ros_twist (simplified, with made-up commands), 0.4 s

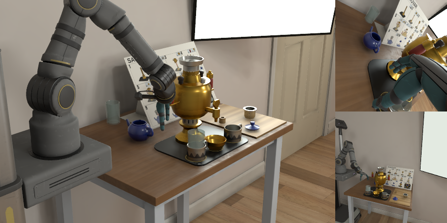R 445 -44 144, 2 0 -100, 80 60 2, 72, tips 13 -3 104, 20 82 105, 5 82 105. Base. Camera -635 -1058 730, 69 64 -35, 68 -74 -1

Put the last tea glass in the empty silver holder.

twist: {linear: {x: -0.028, y: 0.233, z: 0.017}, angular: {x: 0.00, y: 0.00, z: 0.21}}
gripper: {position: 0.072}
thumb: {thumb_x: 0.000, thumb_y: 0.000, thumb_z: 0.000}
index: {index_x: 0.000, index_y: 0.000, index_z: 0.000}
middle: {middle_x: 0.000, middle_y: 0.000, middle_z: 0.000}
cmd_vel: {linear: {x: 0.000, y: 0.000}, angular: {z: 0.000}}
